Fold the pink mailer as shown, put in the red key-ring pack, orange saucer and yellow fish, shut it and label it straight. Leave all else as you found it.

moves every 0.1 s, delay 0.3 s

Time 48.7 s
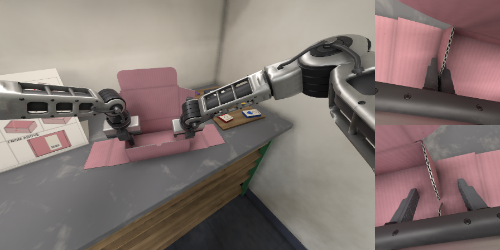C539 R498602361486584553597501526070e565519315 L445601346494597522597500525002e408520282 E489539

R501515502
hold
L499510500498500500522
hold
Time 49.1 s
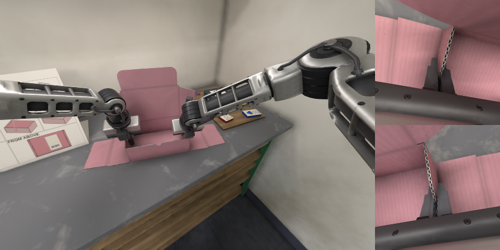C539 R497601362486583554597500525003e565520315 L445601347495597522597500525002e408520282 E489539

hold
hold
L500502502
L500495502
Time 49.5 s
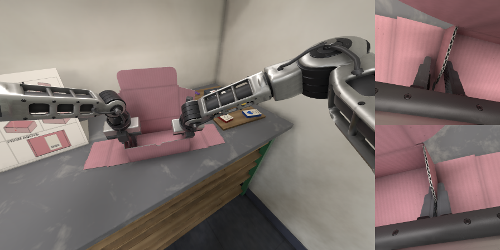C539 R497601361486583554597500525002e565520315 L445603346494598521597500525024e408520282 E489539

L500485502e501488498
L501471501501500500500
L501462499501500500500
L501458498502500501500
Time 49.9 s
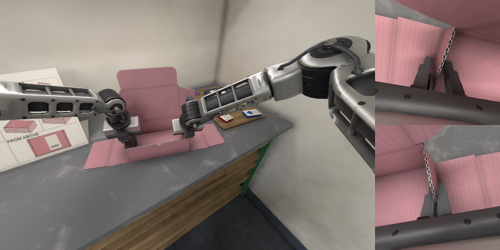C539 R497601361486583554597500525002e565520315 L445601346495598521597500525024e408520282 E489539

L498461496502497500500
L482476489500483496500
L464492482499467492476
L457502480498460491500e473497475
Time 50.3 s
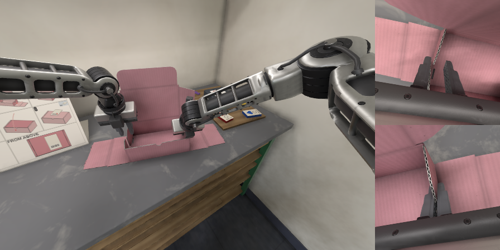C539 R497601361486583554597500525002e565520315 L445584345494597523597500525024e406511279 E489539

L457508482498459491500e477499477
L459516488498459492500e481507483
L460523493497458493500e482519488
L462529496496458493500
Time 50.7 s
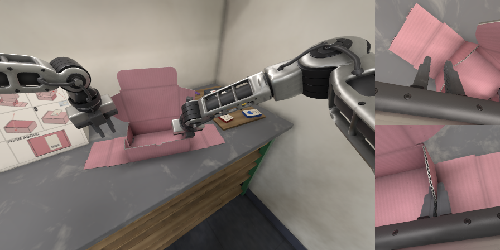C539 R498601361486583554597500525002e565520315 L431580337494598520574491567024e397508269 E489539

L463533498496459493500
L464535500497459494500
L468534500497462495500e494523499
L482528501498477497500e496521500
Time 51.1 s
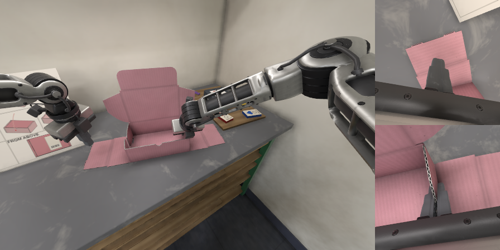C539 R498601361486583554597500525002e565520315 L416588333495599513527489596000e390514264 E489539

L495520502499491499500
L501510502
hold
hold
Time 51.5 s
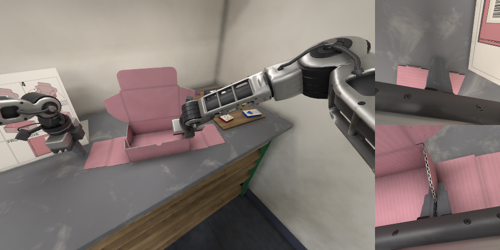C539 R498601361486583554597500525002e565520315 L403603333498600507476493597000e387523263 E489539

L519491501
L539482501500501500500
L552484503500501500500
L557494504
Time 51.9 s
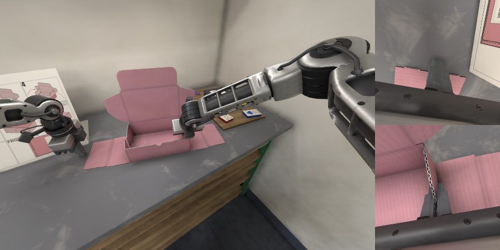C539 R497601361486583554597500525002e565520315 L404604332498600507475493596000e387524264 E489539

L558498505e525492524
L556500506e527494524
L551500510e529497524
L541501510
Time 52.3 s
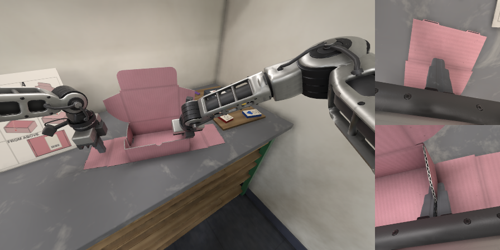C539 R497601361486583554597500525002e565520315 L424598333498600507476492597000e393520270 E489539

L504502504
L466502496
L445503495
L444505497
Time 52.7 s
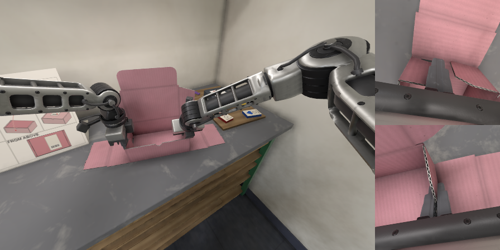C539 R497601361486583554597500525002e565520315 L445597336498600507476493597000e404518279 E489539

L444506499
L444507499e481505480
L447508500e485505483
L454510501e489508488
